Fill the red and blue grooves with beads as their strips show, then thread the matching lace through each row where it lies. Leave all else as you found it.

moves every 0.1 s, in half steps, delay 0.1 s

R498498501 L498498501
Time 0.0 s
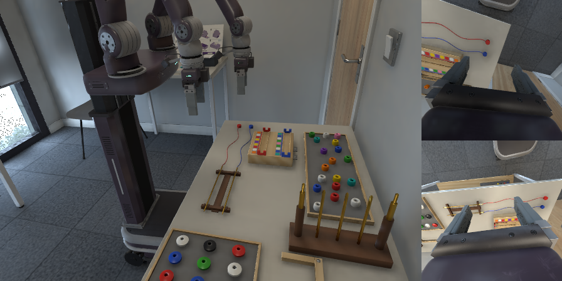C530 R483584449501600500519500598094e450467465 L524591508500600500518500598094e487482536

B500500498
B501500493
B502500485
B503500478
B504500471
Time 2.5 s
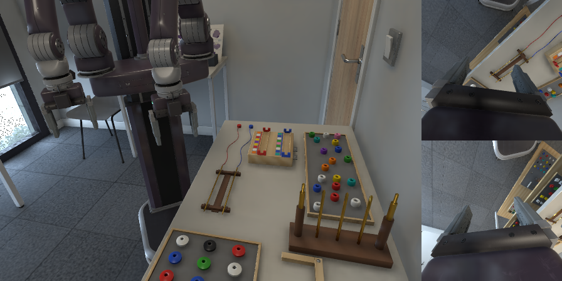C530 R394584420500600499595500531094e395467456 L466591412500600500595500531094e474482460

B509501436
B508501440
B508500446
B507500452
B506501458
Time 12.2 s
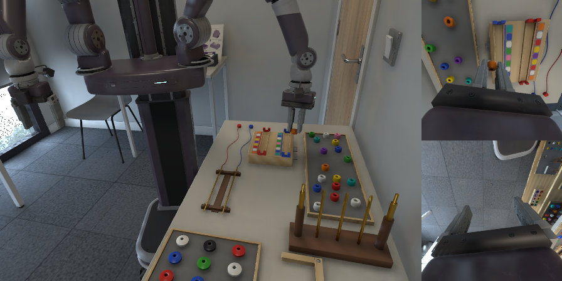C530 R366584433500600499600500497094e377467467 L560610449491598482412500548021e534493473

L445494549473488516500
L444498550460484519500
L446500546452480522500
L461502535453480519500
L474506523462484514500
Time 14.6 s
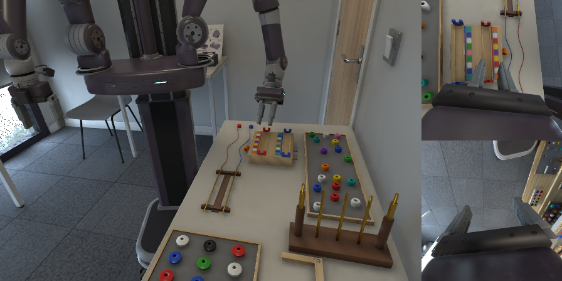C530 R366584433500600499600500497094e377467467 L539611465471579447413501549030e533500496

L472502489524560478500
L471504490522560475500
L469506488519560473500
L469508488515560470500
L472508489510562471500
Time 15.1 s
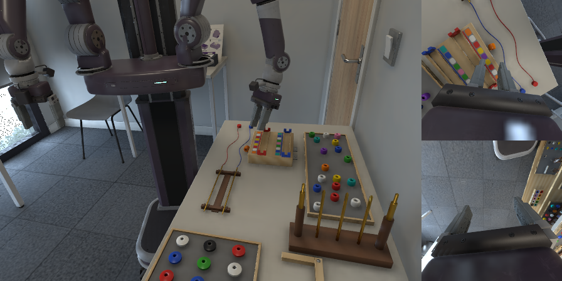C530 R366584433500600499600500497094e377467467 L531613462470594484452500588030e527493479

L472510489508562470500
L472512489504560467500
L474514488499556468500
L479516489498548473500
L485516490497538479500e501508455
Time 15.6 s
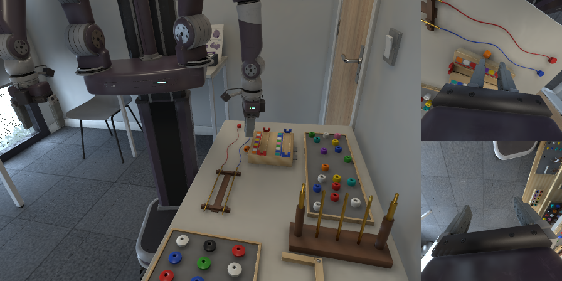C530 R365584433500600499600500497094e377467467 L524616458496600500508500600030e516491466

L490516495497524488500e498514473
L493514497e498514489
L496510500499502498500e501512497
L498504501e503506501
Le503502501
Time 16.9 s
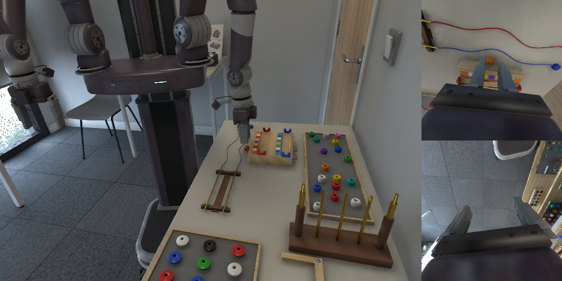C530 R365584433500600499600500497094e377467467 L521621456507600498527500596030e516494459

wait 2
L500504500500506500500
L499510498498512501500
L498518497498512501500
L500524496500510500500
L499526498500508500500
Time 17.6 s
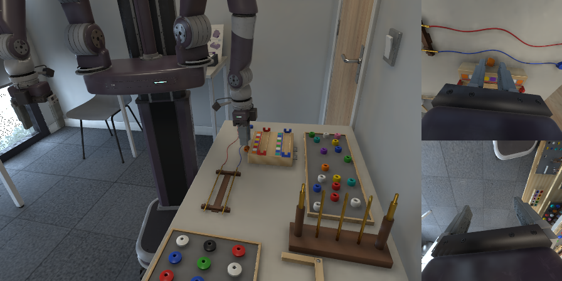C530 R365584433500600499600500497094e377467467 L521623456506600497534501594030e517496458

L498526501500504500500
L499518503
L499512503
hold
L500502500
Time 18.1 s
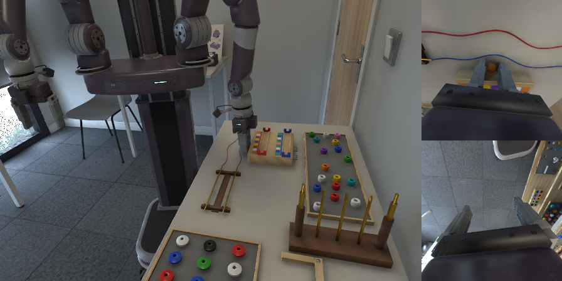C530 R366584433500600499600500497094e377467467 L521629456506600497537500593030e519503456

hold
L498498501500500500484
hold
hold
hold
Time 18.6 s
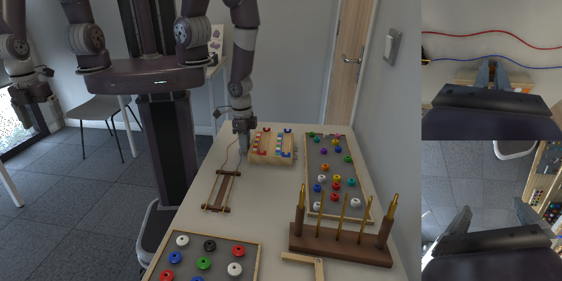C530 R365584433500600499600500497094e377467467 L521630456506600497537500593017e519503456

L501494502
L501484502
L501466502
L502450503
L512440509
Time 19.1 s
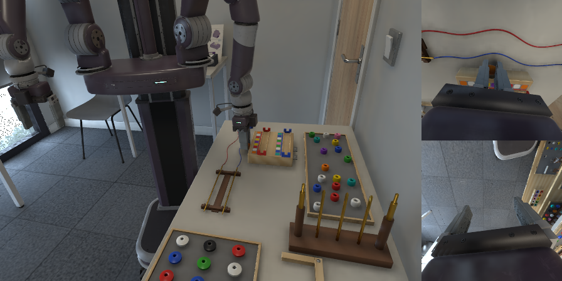C530 R366584433500600499600500497094e377467467 L521626456506600497537500593017e518499457

L527436519500498500500
L544448527500492500500
L561474536500488500500
L565496538502488499500
L555508533502490499500
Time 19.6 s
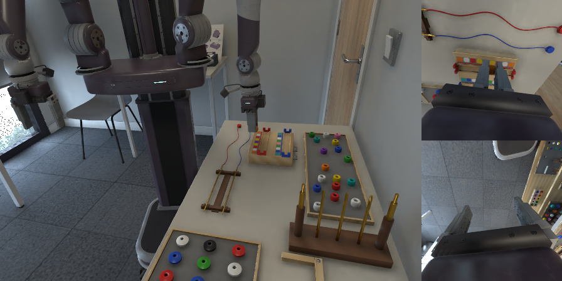C530 R365584433500600499600500497094e377467467 L531613461506600497532501595017e520486468

L537514522502492499500
L520514514
L509510507
L502504503
hold
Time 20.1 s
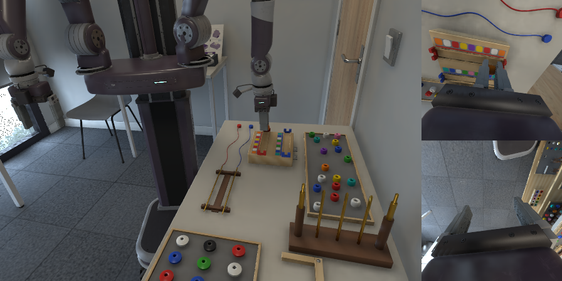C530 R366584433500600499600500497094e377467467 L540615466506600498527500596017e528489471

hold
hold
hold
L498506501
L498514501
L498518501
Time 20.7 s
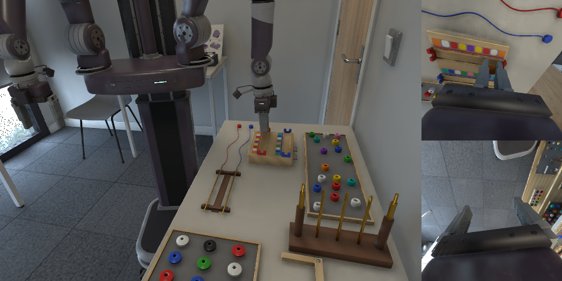C530 R366584433500600499600500497094e377467467 L540617467506600498527500596017e529490471

L498516501
L498512501
L498508501
hold
L498500501
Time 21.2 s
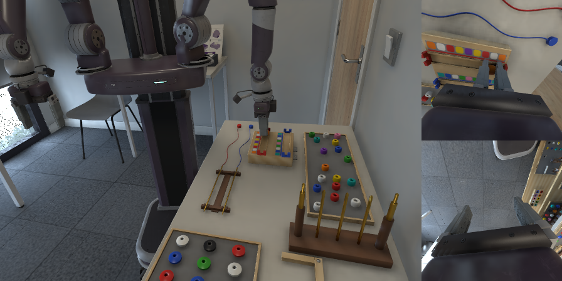C530 R366584433500600499600500497094e377467467 L540621467506600498527500596017e530494471

hold
hold
L500500500498500501510
L500498500498500501507
L498496501500500500500
L499488503
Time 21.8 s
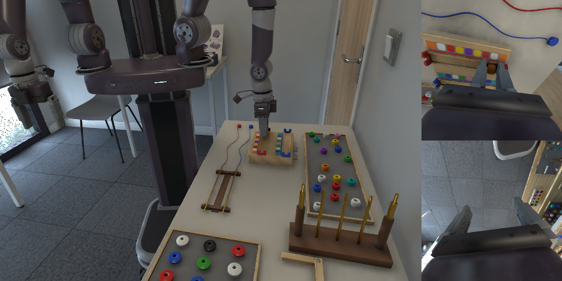C530 R366584433500600499600500497094e377467467 L540621466506600498527501596024e529494471

L501480502
L504478500
L504480500498498501506
L508482502498496501500
L508482502497496502500
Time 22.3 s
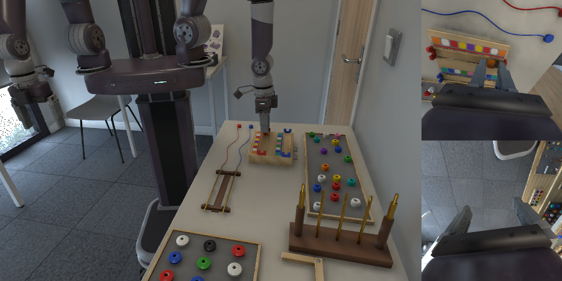C530 R366584433500600499600500497094e377467467 L541616466506600497526501596030e527490472

L509482499495496503500
L512482500493494504500
L525478499490484506500
Re499500498 L541472499486474508500e469512537
L557472498487466510500
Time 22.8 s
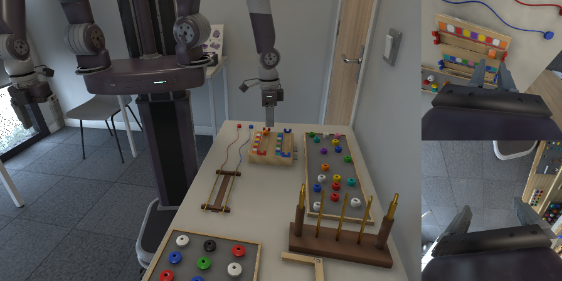C530 R365584433500600499600500497094e377467467 L546611466502600491516508598030e521489479

L567476499491460508500
L569484498495460503500
L563492497502464496500
L552496497507472491500
L545498497507478489500
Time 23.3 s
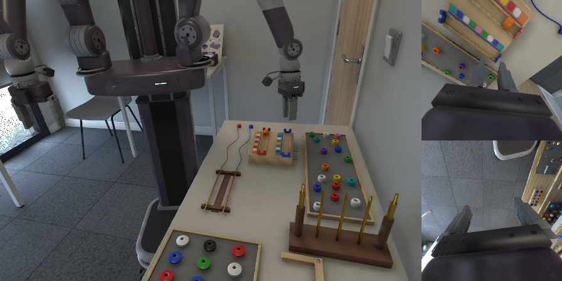C530 R366584433500600499600500497094e377467467 L563606466504599488482513598030e524491483

L539498500509482488500
L538500501510486489500
L538502501508488490500
L537504499508488490500
L537504499507488489500
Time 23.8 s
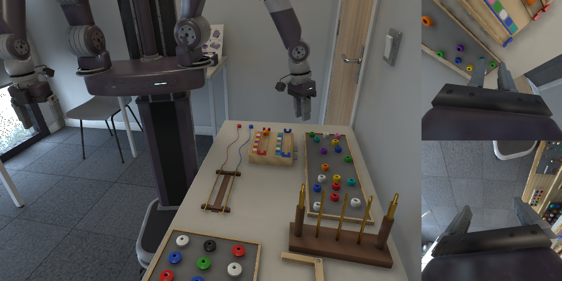C530 R366584433500600499600500497094e377467467 L574607465514599497468508595030e528493480

L538506501509490488500
L538508501509490488500
L538510501509488488500
L538510501510488485500
L533512501513488483500
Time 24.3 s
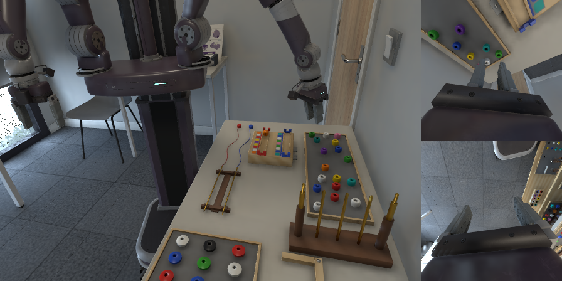C530 R366584433500600499600500497094e377467467 L585610465524597507459504591030e531499476

L531516500515484482500
L529518501517482478500
L523516503516484476500
L516516504514486477500
L511516503509490483500
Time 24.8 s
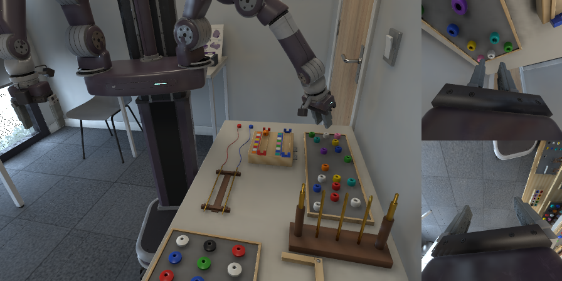C530 R366584433500600499600500497094e377467467 L593615465539589525447500585030e529511472

L507516503
L504512502
L501504502502500499500
hold
L498498501
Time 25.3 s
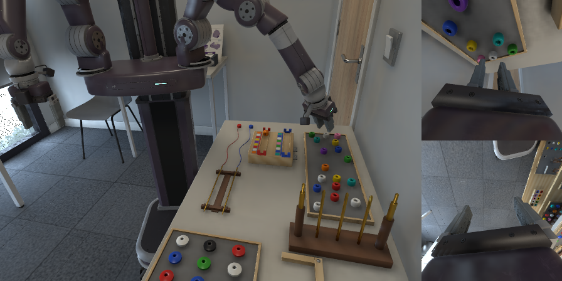C530 R366584433500600499600500497094e377467467 L595618465543586529444500583030e529517470

hold
hold
L501514506
L504530507
L505536509
L506532506
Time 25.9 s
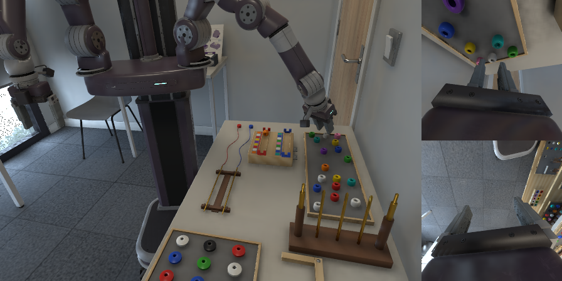C530 R366584433500600499600500497094e377467467 L595621466542586529444500583030e530520470

L503522505
L502512503
hold
L498500501499500498488
L498498501
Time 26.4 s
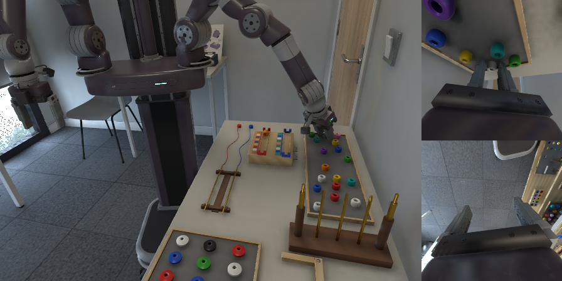C530 R366584433500600499600500497094e377467467 L597627467542586529444500583030e531525470

hold
hold
L498496501
L494484501498498504500
L488472500495496508500
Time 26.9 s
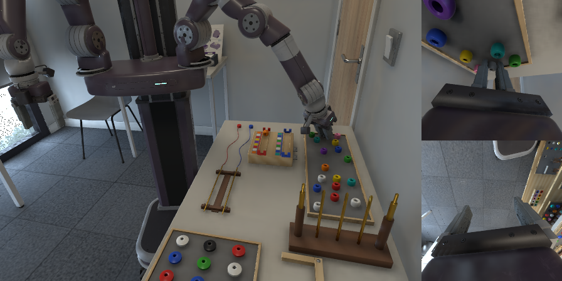C530 R366584433500600499600500497094e377467467 L597627467543586529444500583021e531525470

L476464498490490515500
L464462498485486521500
L453462496479484524500
L440464494477482528500
L435470492477480528500
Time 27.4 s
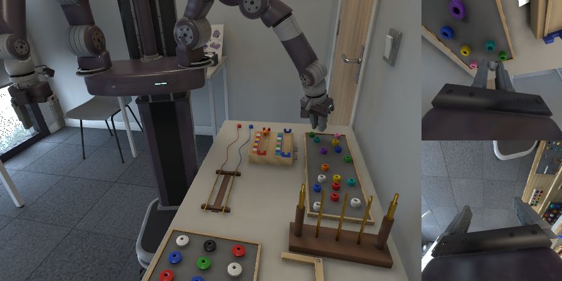C530 R366584433500600499600500497094e377467467 L588618466525595520435501576021e532512472

L432474492476482526500
L432478492475482524500
L433480493477482523500
L433482493476482522500
L433486493474484523500
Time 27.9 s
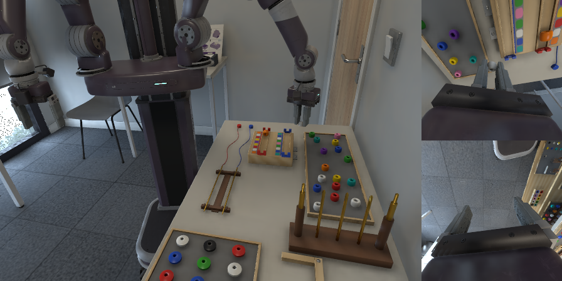C530 R366584433500600499600500497094e377467467 L570612464502600501423501564021e530500477

L432488492473484521500
L432490492471482522500
L430492493467480522500
L430496493463478524500
L432500492454472525500
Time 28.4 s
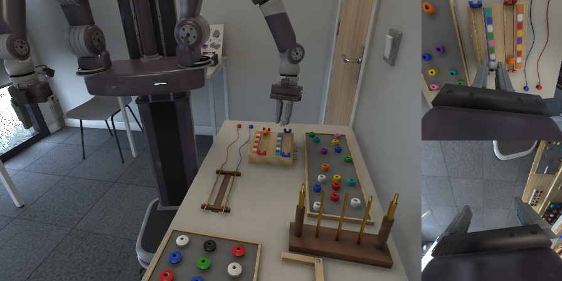C530 R366584433500600499600500497094e377467467 L552609462485595473413501550021e526496484

L438502493447470525500
L455502494450472521500e516536551
L474504495460478515500e524536544
L485508498475486508500e522528529
L488510500
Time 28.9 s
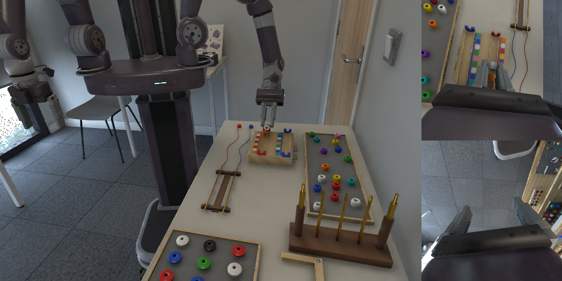C530 R366584433500600499600500497094e377466467 L540611460481572434404500528021e527503496

L493506500498498501500
hold
L497500499500500500500
L498500501
hold
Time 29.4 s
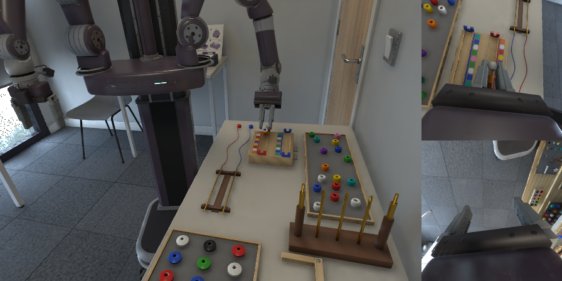C530 R365584433500600499600500497094e377466467 L539612460481571432404500527021e529506498

hold
hold
L499508503
L500520504
L500524504
L500522504
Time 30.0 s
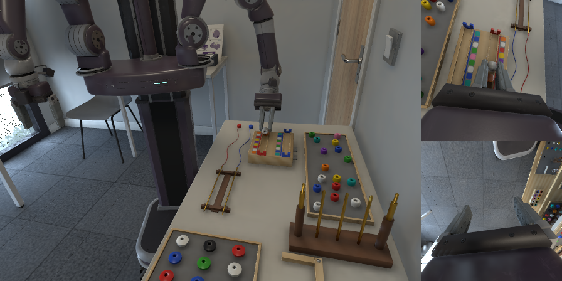C530 R365584433500600499600500497094e377466467 L539615460481571432404500527021e530508499

L500518504
L499512503
L502506511
L504502519
L505502525
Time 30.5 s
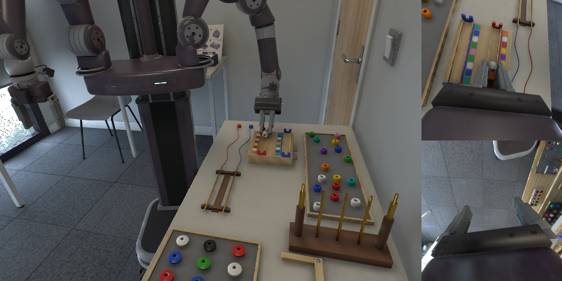C530 R365584433500600499600500497094e377466467 L540618462481570432404500527021e531512500

L506502522
L504500514
hold
hold
L498498501500500500510
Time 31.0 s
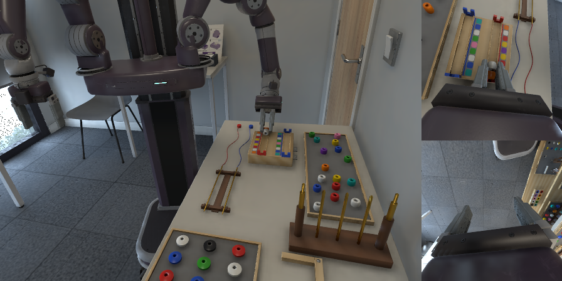C530 R366584433500600499600500497094e377466467 L541619466481571432404500527021e532512503

L498498501500500500509
hold
hold
L500496500
L501486497
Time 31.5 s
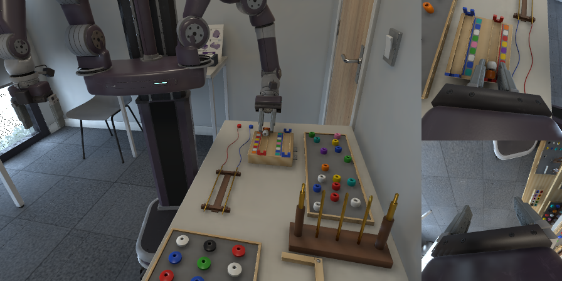C530 R366584433500600499600500497094e377466467 L541619466481571432404500527030e532512503

L502474492503504498500
L506464483519514493500
L512462469535524488500
L519464449542530484500
L525466433541530483500
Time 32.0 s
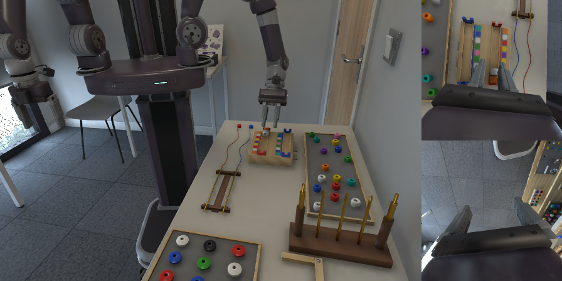C530 R366584433500600499600500497094e377466467 L543611461478583448408500539030e529502495

L531472428535526481500
L533480427526522482500
L533488427523518484500
L532492425521516485500
L534496421520518483500
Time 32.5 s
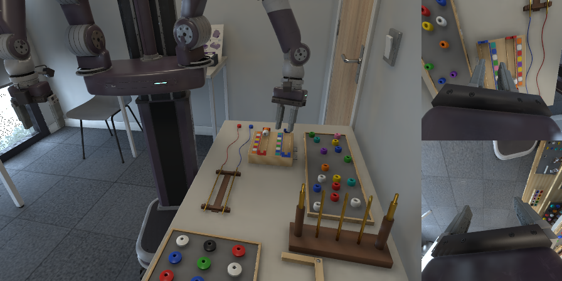C530 R366584433500600499600500497094e377466467 L552606441485597480419500558030e527492472

L537500417520520483500
L537504415524522478500
L540508411527524472500
L542512407530530464500
L543516409531534458500
